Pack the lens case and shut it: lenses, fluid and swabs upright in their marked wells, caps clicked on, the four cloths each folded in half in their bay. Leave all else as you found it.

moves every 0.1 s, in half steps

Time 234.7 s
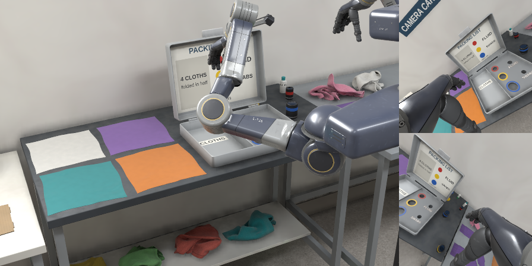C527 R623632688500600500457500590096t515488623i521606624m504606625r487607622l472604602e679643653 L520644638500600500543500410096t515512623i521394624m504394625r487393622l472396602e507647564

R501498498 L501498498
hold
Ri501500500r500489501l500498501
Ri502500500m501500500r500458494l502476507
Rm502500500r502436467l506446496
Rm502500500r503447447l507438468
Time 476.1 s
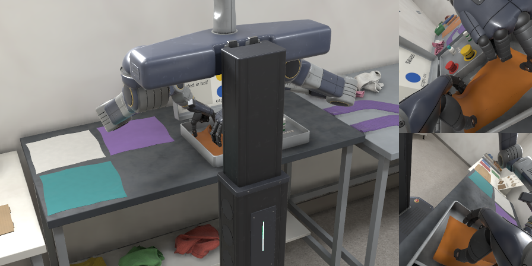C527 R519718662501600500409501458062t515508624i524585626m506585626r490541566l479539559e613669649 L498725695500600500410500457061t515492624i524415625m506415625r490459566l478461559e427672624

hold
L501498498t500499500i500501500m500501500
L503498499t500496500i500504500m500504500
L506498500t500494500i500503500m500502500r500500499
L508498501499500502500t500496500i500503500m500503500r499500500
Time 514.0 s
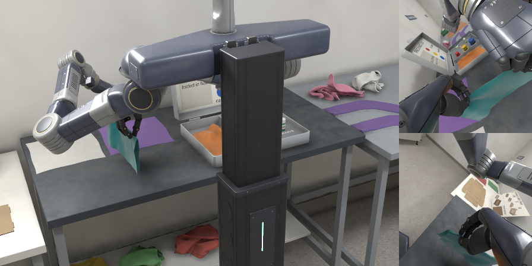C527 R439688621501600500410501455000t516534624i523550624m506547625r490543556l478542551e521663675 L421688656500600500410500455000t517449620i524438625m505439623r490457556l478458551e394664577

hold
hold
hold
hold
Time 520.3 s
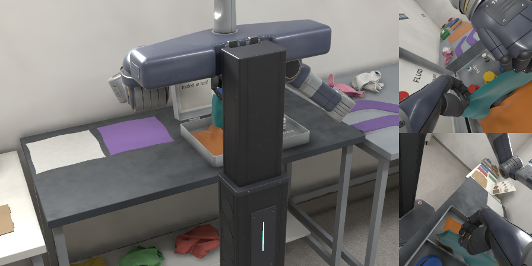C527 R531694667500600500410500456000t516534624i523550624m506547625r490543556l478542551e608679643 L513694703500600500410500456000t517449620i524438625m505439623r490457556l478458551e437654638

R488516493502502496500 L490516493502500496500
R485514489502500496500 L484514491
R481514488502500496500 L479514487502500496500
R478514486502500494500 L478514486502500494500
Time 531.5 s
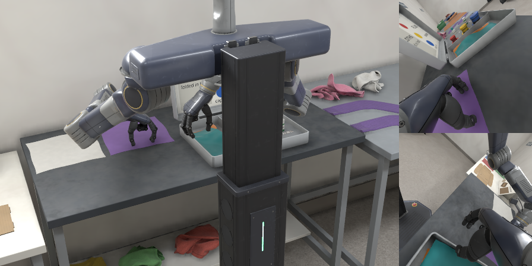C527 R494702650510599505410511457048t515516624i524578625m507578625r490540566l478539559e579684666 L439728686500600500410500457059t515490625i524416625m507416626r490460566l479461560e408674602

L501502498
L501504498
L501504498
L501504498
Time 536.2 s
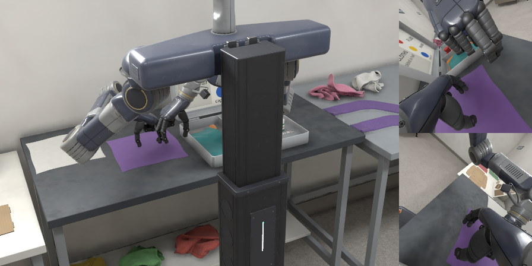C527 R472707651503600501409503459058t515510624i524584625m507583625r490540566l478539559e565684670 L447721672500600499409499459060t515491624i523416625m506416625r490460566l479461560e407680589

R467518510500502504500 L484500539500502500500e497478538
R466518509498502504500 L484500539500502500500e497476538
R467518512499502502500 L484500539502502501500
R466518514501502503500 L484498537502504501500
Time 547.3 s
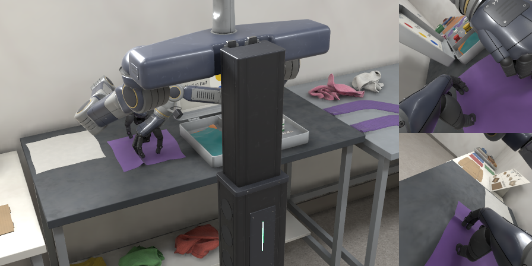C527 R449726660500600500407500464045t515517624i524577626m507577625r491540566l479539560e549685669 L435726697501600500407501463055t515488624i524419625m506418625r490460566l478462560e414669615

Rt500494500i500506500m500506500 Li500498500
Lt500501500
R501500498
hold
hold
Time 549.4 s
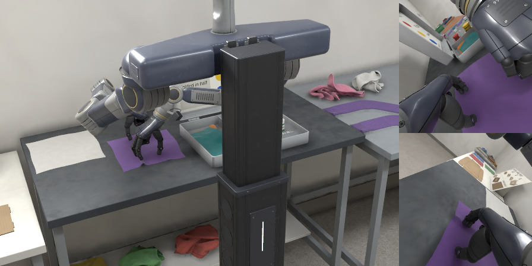C527 R448728660500600500407500464054t515513624i524581626m507581625r491540566l479539560e548685668 L435728697501600500407501463057t515489624i524417625m506417625r490460566l478462560e415670615

R503504499 L503502497
R501508498 L501504498
R501508498 L501506498
R503508499 L503506499
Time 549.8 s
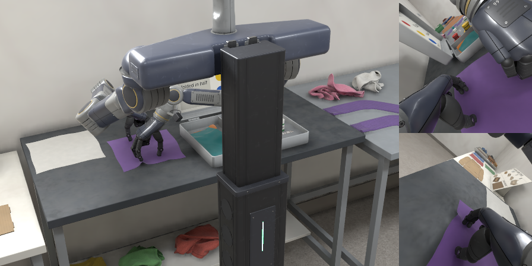C527 R448729660500600500407500464054t515513624i524581626m507581625r491540566l479539560e548686668 L435729697501600500407501463057t515489624i524417625m506417625r490460566l478462560e415670615

R503510499 L503506499
L501508498
Lm500499500
Ri500501500
Li500499500
hold
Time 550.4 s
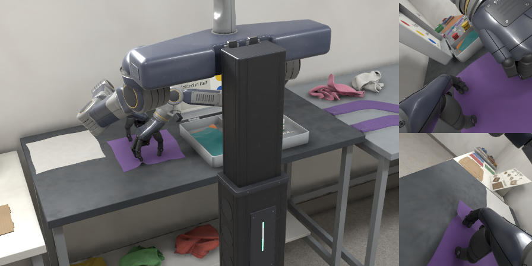C527 R448729660499600500407500464054t515512624i524581625m506581625r491540566l479539560e548686668 L435729697501600501407501464058t515490624i524417625m506417625r490460566l478462560e415670616

R503508499m499500501 Lm500498500
Rt500500501
Rt500505500i500495500m500495500 Lt500494500i500505500m500504500
hold
Rm500495500
Rt501500500i500495500m500495500 Li500505500m500505500
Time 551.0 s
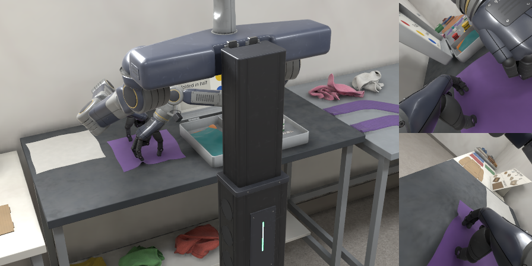C527 R448729660499600500407499464051t515512624i524578625m506579625r491540566l479539560e548686668 L435729697501600501407501463056t515490624i524418625m506421625r490460566l478462560e415670616

Rm500495500 Lm500505500
Ri500495500 Lt500499500i500501500
Ri500494500m500495500 L501506498m500505500
Rt500501500m500495500 Lm500504500
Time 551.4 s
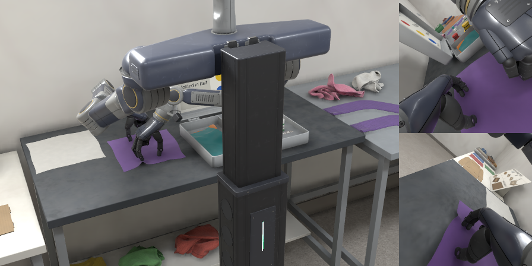C527 R448729660499600500407499464049t515511624i524576626m506574625r491540566l479539560e548686668 L435729697501600501407501463053t515491624i524419625m506426625r490460566l478462560e415670616

Ri500499500m500495500 Lm500504500
Rm500495500 Lm500504500
Rm500495500 Lm500505500
Rm500495500
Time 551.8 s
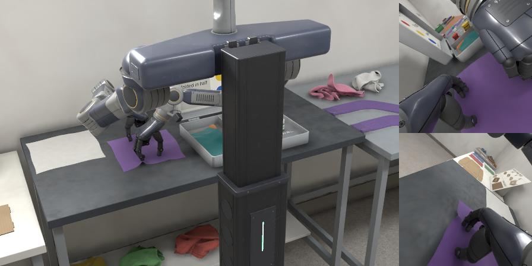C527 R448729660499600500407499464045t515512624i524576626m506568625r491540566l479539560e548686668 L436729698501600501407501464052t515491624i524420625m506429625r490460566l478462560e415670616

Rm500495500 Li500499500m500505500
Rm500495500 Lt500497500i500501500m500501500
Rm500495500 L497508497t500492500i500503500m500503499r500500499l501499499
Rm500494499 Lt500487499i499506499m500504498r500500497l501499497
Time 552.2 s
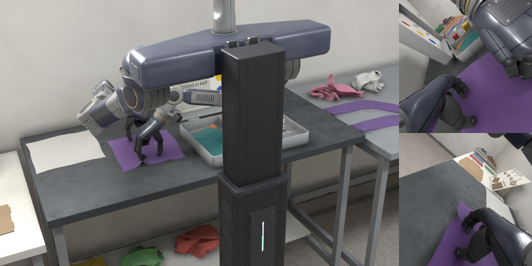C527 R448729659499600500407499464044t515511624i524576626m506564626r491540566l479539560e548686668 L436729698501600501407501464050t515490624i524421625m506431625r490460566l479461559e415670616

Rt500505500i499497499m500498499 Lt500486499m500506498
Rt501511499i499495499m500496498r499500498l500501498 Lt500487499i499506499r500500497
R506510502t501515499i499493499m500497498r500500497l501500497 Lt500487499i500505500m500503500r500500497l501500498
R504510502 Lt500487499i500504500m500503500l501500498
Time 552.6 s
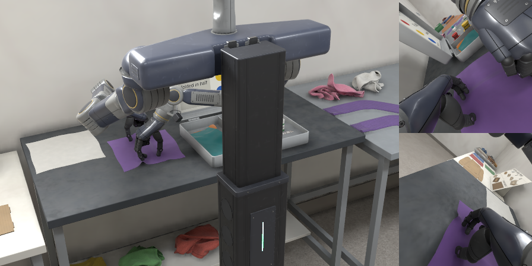C527 R448729660499600500407499464038t515515624i524575625m506559624r490540564l479539558e548686668 L435729697500600500407500463039t515485624i523426625m506436624r490460562l479461556e415670616

Ri500492499r500500497l501501497 Li500504500m500503500r500500497l500500498
Rt501512499i500493499m500498500r500500497l501500497 Lt501489499i500504500m500504500r500500497l500500498
Ri500494499m500498500 Li500504500l500500498
Rt500512498i500496499m500497500r500500497l500500498 Lt501490499i500505500m500503500r500499497l500499498
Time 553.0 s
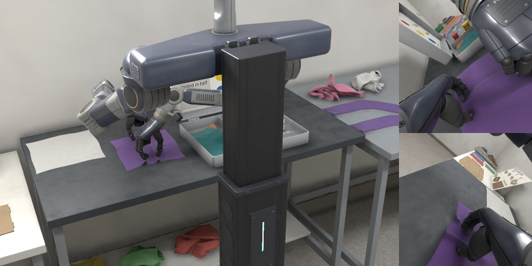C527 R449729660500600500407500464030t515518624i523568624m506557623r491540560l480539554e548686668 L436729698501600501407501463028t515477624i523429625m506440624r490460559l479460553e415670616

R499508497i500496500m500497500l500500498 Lt500492499i500505500m500503500l500499498
Rt500512498r500501497 Lt500493499i500506499m500504499
Rm500498500l500501498 Lt500495499i500506499m500504499r500499498l500499499
Rt501508499i500497500m500497500 Lt500496500m500503500l500499499
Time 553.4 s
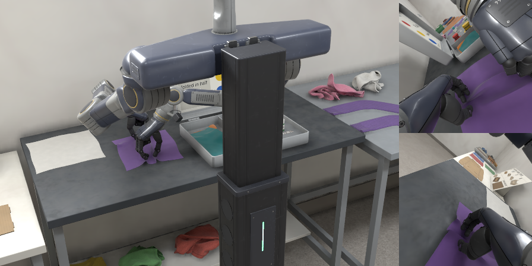C527 R448730660499600500407499464016t515528622i523563624m506554623r491541557l479540552e548686668 L436729698502600501407502463016t516469622i523431625m506444623r490459557l478459552e416670616

Ri500497500m500497500r499501499 Li500506499m500503500
Rt500504500m500497500r499501499l500501499 Lt500498500i500507499r499498499
Rt500504500i500497500m500497500 Lt500497499i499508499m500503499
Ri499496500m500497500r500501499 Lt500497499m500503500
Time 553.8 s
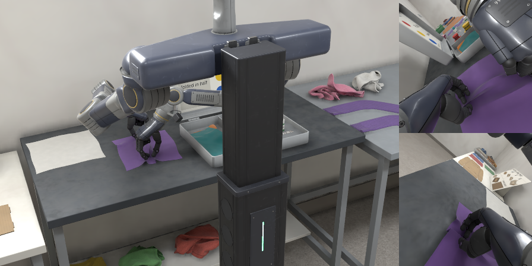C527 R448729660499600500407499464009t516532623i524562624m506550623r490542556l478541551e548686667 L436729698502600501407502463011t516466622i524433625m506447623r490457556l478458551e415670616

Rt500504500i499495500m500497500 Li499507499
Rt500504499i499494499m500497499r500501499 Lt500498500i500507499
Rt500505499i500494499m499496499 Lt500498500i500507499m499502500
Ri500494499
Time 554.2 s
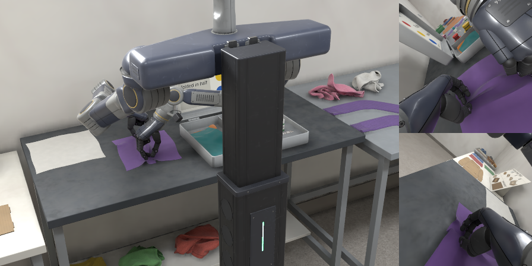C527 R448729660499600500407499464003t516536622i523561625m506547623r490543556l478541551e548686667 L436729698502600501407502463007t516464622i524435625m506449623r490457556l478458551e415670616

Lt500497500i499507499m500503500
Rt500503500i499494499m500498500
Li499508499
Ri499493498m500497499 Lt500497499i499508499m500503499
Rt500504499i499492498m500497499 L495506496t500496499
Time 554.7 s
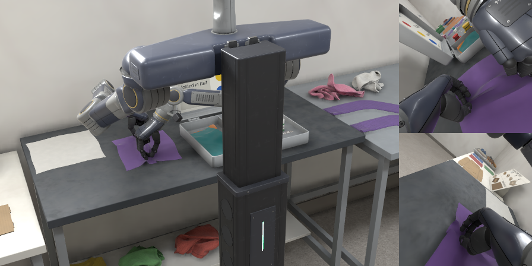C527 R448729660498600500407498464000t516538622i523560626m506546623r490543556l478541551e548686667 L436729698502600501407502463004t516463622i523437626m506451624r490457556l478458551e415670616

Li499508498m499504499
Rm500497499 Lt500496499
R506508500 Li500507498
Rt500504499i500493498
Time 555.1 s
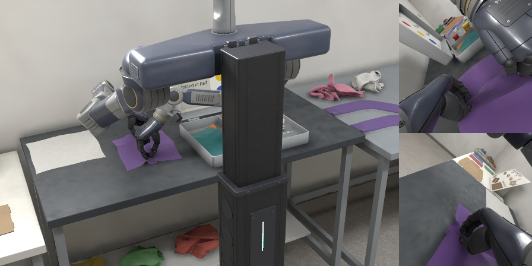C527 R448729660499600500407498464000t516539622i523557625m506544623r490543556l478541551e548686667 L436729698502600501407502464000t516462622i523441625m506452624r490457556l478458551e415670616

Lt500496499m500504498
hold
hold
Li499504499
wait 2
Rm500498499r500500501 Lm500503498r500500501
Rt499500500i499499499m500505500r500499502l501499502 L497504497t499500501i500501500m500497500r500500503l500500502
R505504498500498496500t498493502i499505501m501515502r500498505l501498506 L497502497498500504500t499507502i500496501m500488501r500502505l501502507
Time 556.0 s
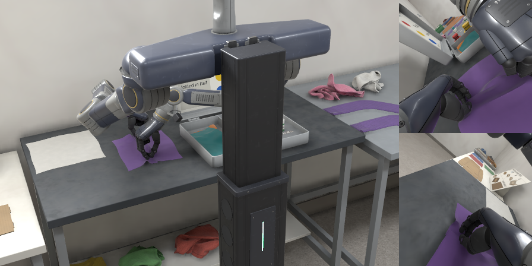C527 R448729660499600500407499464000t517539622i524557625m506547623r490542557l479541552e548686667 L436729698501600501407501464000t516461623i523442625m506450624r490457557l478459552e415670616

R504502500t498494502i500504501r500498509l500498505 L497498497m500487501r500503508l501502505
R504498500502500496500t498487502i500510501m500517502l500499503 L497496497t499511501i500491500m500485501r500501504l500501503
R503496499t499492501i501507500m499507500l500500502 L499494497t499504500i500494500m500494500r500500502l500500502
R501494498t499487501i500512500m499509500r500500502 L500492496t500507500i500492500m500493500r500500502
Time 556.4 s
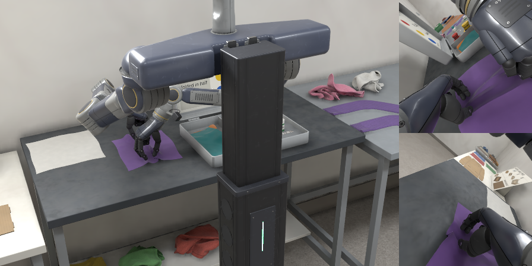C527 R448729660501600500407501463020t514529624i524565625m506563625r490540565l479539557e548685668 L435729697500600500407500464021t515471624i523434625m506435625r490459563l478460557e415670615

R503492499t500495500i500503500m500503500l500500502 L500490496t500503500i500497500m500497500r500500502
R502490496t501495500i500505500m500506500l500500502 L500490496t500506500i500495500m500494500r500500502l501500502
R502490496t501499500i500501500 L500490496i500498500r500500502
R501492498t500497500i500504500m500505500 L497492497t500506500i500496500m500495500
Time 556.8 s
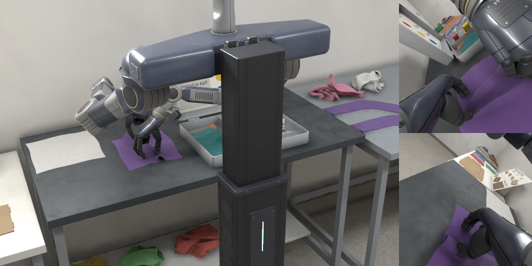C527 R448727659501600500407501463031t515523624i524570625m506569625r490540566l478539559e547685669 L435727697500600500407500464032t515476624i523430625m506430625r490459566l479460559e414669615

R501492498t500497500m500504500l501500501 L497494497i500497500r500501501l500501501
R499492497t500496500i500504500m500504500 L498494495t500505500i500495500m500495500
R499494497m500503500 L496494494t500504500
R500496496t500496500i500504500m500504500 L496496494t500505500i500495500m500495500
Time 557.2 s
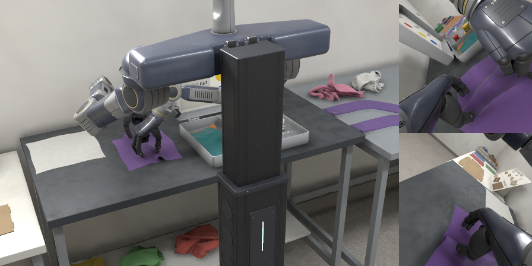C527 R448726659501600500407501463039t515520624i524574626m506574625r490540566l479539559e547684669 L433726696500600500407500464042t515481624i523425625m506424625r490460566l478461560e413669614

R500496496 L498498495
R499496497t500494500i500506500m500506500 L498500495t500506500i500495500m500495500
R499498497t500497500i500503500m500503500 L495500496t500504500
R498500495t500493500i500506500m500506500 L495498496t500505500i500495500m500495500
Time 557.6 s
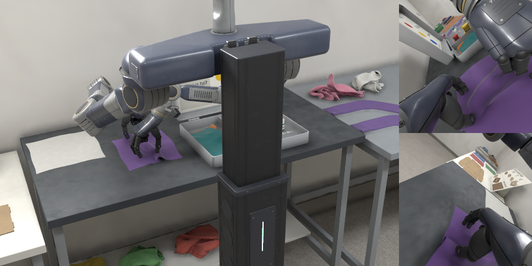C527 R447725659501600500407501463049t515515624i524579626m506579625r490540566l479539559e546684669 L432726696500600500407500464052t515487624i523420625m506419625r490460566l478461560e413669613

R498500495t500497500i500503500m500502500 L498498495m500497500
Rt500495500i500505500m500505500 L500498496t500503500i500497500m500497500
R499498497m500503500 L500500496
hold
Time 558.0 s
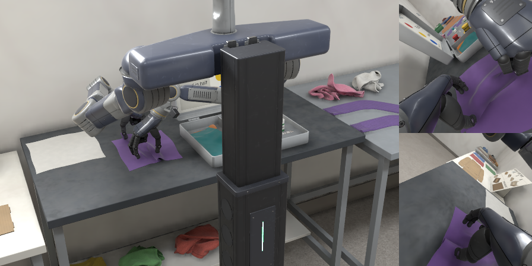C527 R446725658501600500407501463059t515510624i524584626m506584625r490540566l479539559e546684669 L432726695500600500407500464059t515490624i524416625m506416625r490460566l478461560e413669613

hold
R503500499 L501498498
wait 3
R501502498 L503500499
R501504498499500502500 L503502499
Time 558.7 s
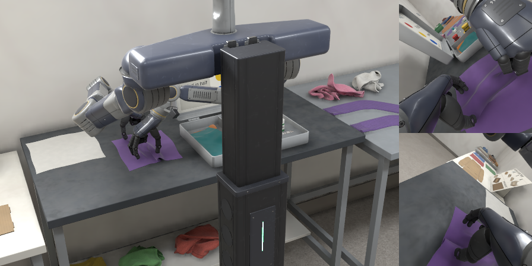C527 R446726658501600500407501463060t515510624i524584626m506584625r490540566l479539559e546684669 L431726695500600500407500464059t515490624i524416625m506416625r490460566l478461560e413669613

R501506498 L505504498
R501506498 L505506498
R501508498501500503500 L504506500
R501508498 L504506500501500498500
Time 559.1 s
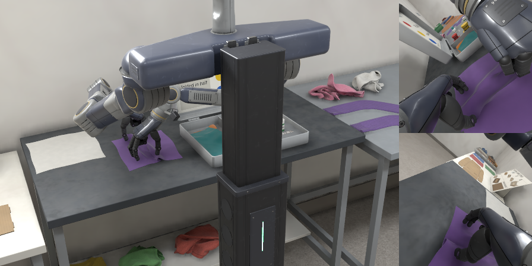C527 R446728658500600500407500463060t515510624i524584626m506584625r490540566l479539559e546685668 L432728695500600500407500464059t515490624i524416625m506416625r490460566l478461560e413670613

R500504500
R500502500 L503500499
hold
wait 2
R503496497 Lt500501500i500499500m500499500
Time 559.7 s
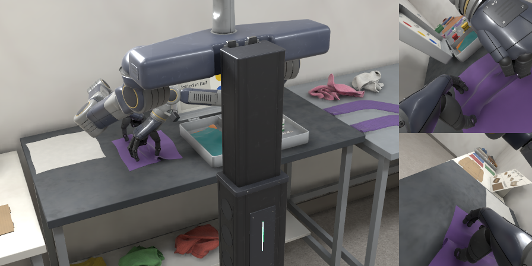C527 R446728658499600500407500463060t515510624i524584626m506584625r490540566l479539559e546685668 L432728695501600500407501464059t515490624i524416625m506416625r490460566l478461560e414670613

R503492497t500499500i500501500m500501500 L501494498t500503500i500498500m500498500
R504490500 L499492497
R506490502 L499492497t500503500i500497500m500497500
R508492501 L500494496m500498500
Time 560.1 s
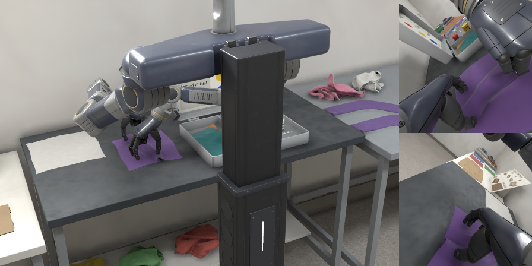C527 R446727658499600500407500463061t515509625i524585626m506585625r490540566l479539559e547685668 L432727695501600500407501464064t515493624i524414625m506414625r490460566l478461560e413670613

R510496502498500499500 L498494495
R514498504 L496498494
R516500504 L493500495
R512502503
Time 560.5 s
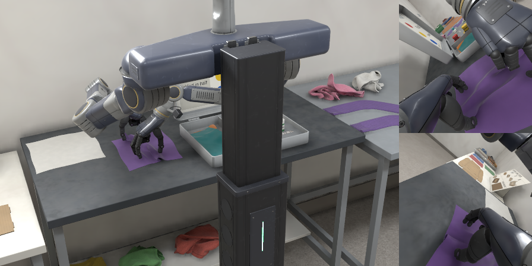C527 R449726659500600499407500463061t515509625i524585626m506585625r490540566l479539559e549686668 L431727695501600500407501464066t515494624i524413625m506413625r490460566l478461560e413670613

R506502500 L499502497
R503504499 L502504496
R503508499 L503506497
R503508499
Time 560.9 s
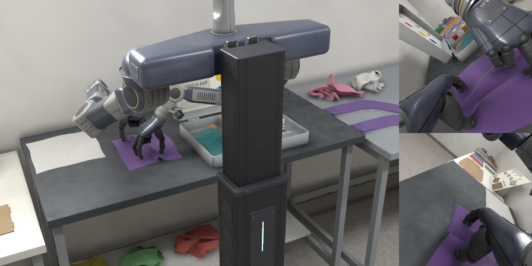C527 R450727660500600499407500463061t515509625i524585626m506585625r490540566l479539559e549686667 L430728694501600500407501464066t515494624i524413625m506413625r490460566l478461560e413670613

R501506498 L501502498
R501502498
hold
L503498499
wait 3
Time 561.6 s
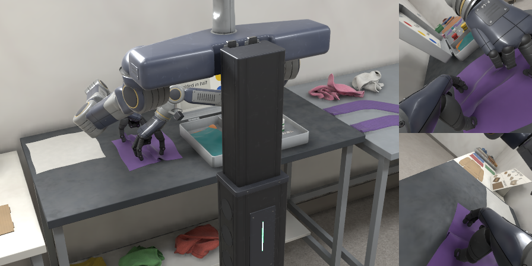C527 R450728660500600499407500463061t515509625i524585626m506585625r490540566l479539559e549687667 L430728695501600500407501464066t515494624i524413625m506413625r490460566l478461560e413670613

R503500499
R503502499 L502502496
R501504498
R501506498 L503504499
R503506499 L503504499
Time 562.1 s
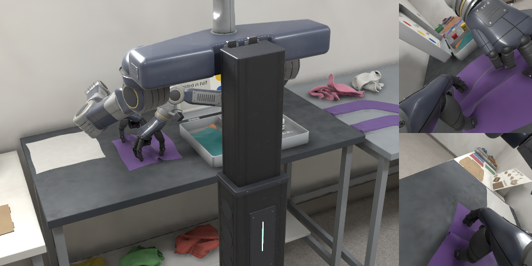C527 R449729660500600499407500463062t515509624i524585626m506585625r490540566l479539559e549687667 L430729695501600500407501464066t515494624i524413625m506413625r490460566l478461560e413671613

R503506499 L503502499
R501506498t501496500i500503500m500504500 L501504498t501503500i500498500m500497500
R499504497 L499504497m500496500
R497504497t501493500i500505500m500508500 L495504496t501506500i500496500m500493500
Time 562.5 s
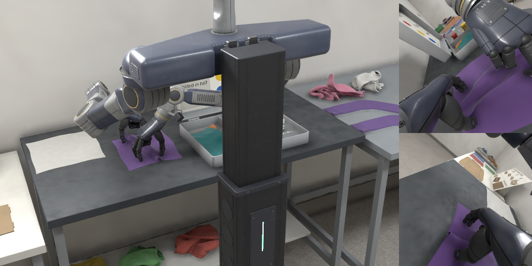C527 R449729660500600500407500463064t514508624i524587626m506586625r490540566l479539559e549687667 L430729695501600500407501464068t515494624i524411625m506412625r490460566l478461560e414671613

R497504497t501492500m500508501 L493504495t501507500m500493500
R497504497t501490500i500505500m500510501 L494506493t501510500i500495500m500492500
R495504496t501490499m500509500 L492504492t501511500m500494500
R493504495t501491499i500505500m500513500 L492504492t501514499i500495500m500494500
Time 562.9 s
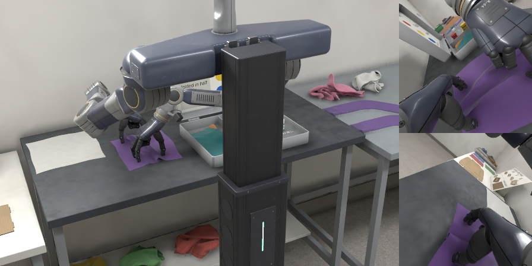C527 R448729659500600499407499463078t515498624i524592626m506590625r490540566l479539559e548687667 L430729694500600500407501464079t515499625i524406625m506404625r490460566l478461560e413671613

R493504495t500498500m500513500 L492504494t501511499m500497501
R493504495t500499501i500505500m500515500 L493504495t500510498i500496500m500496500
R493502495m500513500 L494504493i500497500m500497501
R493504495t500498500i500505500m500515499 L494504493t500507498i500496500m500496500
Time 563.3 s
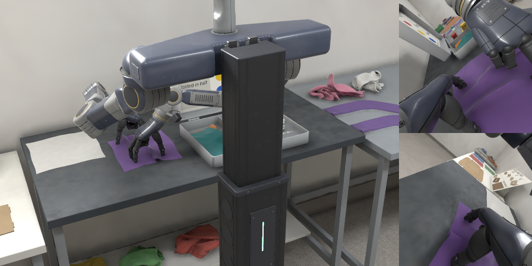C527 R447729659499600499407499464092t515493624i524598626m506602625r490540566l479539559e547686667 L428730694501600501407501464096t515511623i524401625m506398625r490460566l478461560e413671612

R493504495 L494504493t500504499
R495504496t500497499i500504499m500511498 L494504493t500499500i500496499m500496500
R495502496m500507499 L496502494t500496502i500497500
R496502494t500496499i500506498m500507499 L496504494t500498501i500496499m500496501
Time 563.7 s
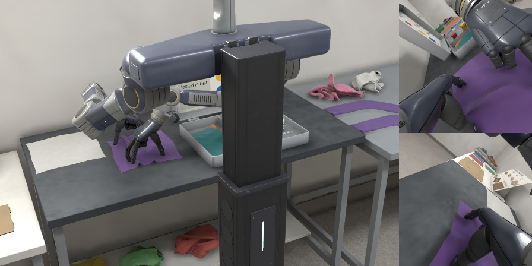C527 R446730658500600499407499463096t515489623i524602625m506612624r490540566l479539559e546686667 L427730693501600501407502463096t515513623i524397625m506393625r490460566l478461560e412671612

R495502496i500505499m500504500 L496504494
R495502496t500498499m500502500
Ri499500500m500499500 L500504496m501499500
R501502498t500501500m500498500 Lm501500500
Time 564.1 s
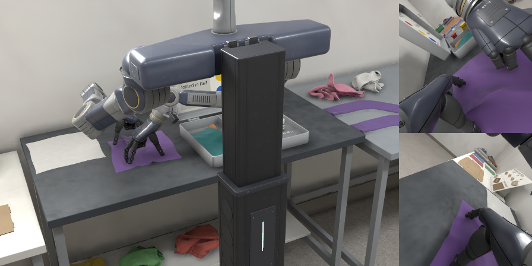C527 R445730658499600499407499463096t515485622i524607624m506613624r490540566l479539559e545686667 L426730693501600501407502463096t515511623i524394624m506391625r490460566l478461560e412671611

Rt500502501i500499500m500497500
Rt500502501m501496501 Lm501501500
Rm501495501 Lt500502499m501502500
Rt500503501m501494501
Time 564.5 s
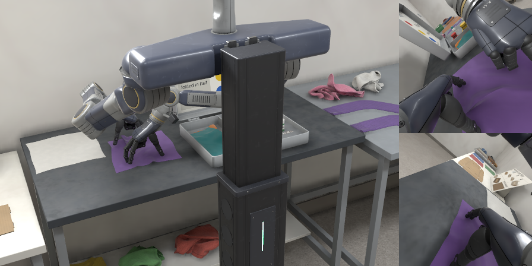C527 R445730657499600499407499463096t515486622i524606624m506612624r490540566l479539559e545686667 L426730693501600501407501463096t515511623i524394624m506391625r490460566l478461560e412671611

Rm500493502 L500502496501500498500t500502499m501503500
Rm500492502 L500502496502500496500
Rt500503501m500492502
Rm500492502 L497504497t500502500
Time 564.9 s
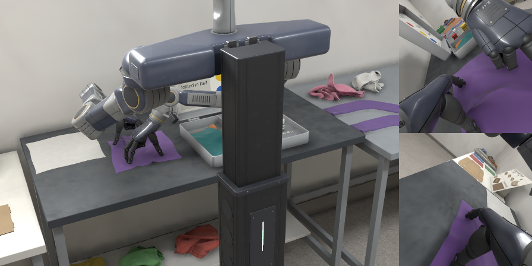C527 R445730657499600499407499463096t515488623i524606624m506609625r490540566l479539559e545686667 L426730693503600501407503463096t515512623i524394624m507394625r490460566l478461560e412671611

Rm500492502 L492504494m499500500
Rt501501500 L489504491
Rm500492501 L487504490
L486504492
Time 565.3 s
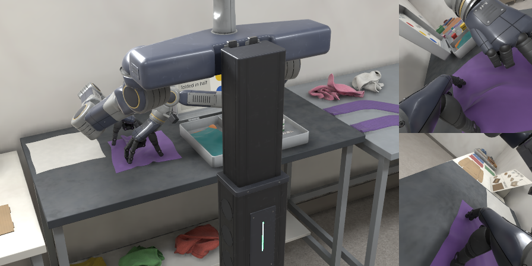C527 R445730657499600499407499463096t515489623i524606624m506608625r490540566l479539559e545686667 L425729692502600501407503464096t514510624i524394624m506394625r490460566l478461560e412671611

Rt500499500m500492501 L486504492t501505498
L487504490
L487504490t502506498
L489504491
